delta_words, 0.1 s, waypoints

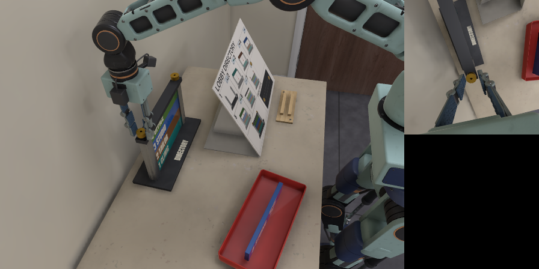R -200 584 586, 0 100 0, 94 0 -34, 37. Base. Camera 812, -5 72 69, 100 7 0

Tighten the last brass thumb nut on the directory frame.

R left 1 up 1 ccw 32 B500500500
